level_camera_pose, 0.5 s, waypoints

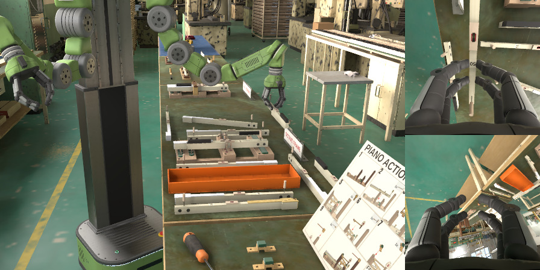R -479 324 1184, 51 82 -28, 73 -24 64, 22, tips 18 -19 146, 18 19 146, -18 19 146, -18 -19 146. L 324 510 1808, 0 100 1, -100 0 -9, 6, tips 18 11 145, 18 -11 146, -18 -11 145, -18 11 145. Base. Camera 634, 0 34 94, 100 0 0
R380581546551582472573476564022t500500500i500500500m500500500r500500500 L581628702500600501400500491006t500500500i500500500m500500500r500500500 B500500500

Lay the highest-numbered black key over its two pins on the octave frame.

L573623687501600500403501523000t500474484i500538474m500537476r500464476
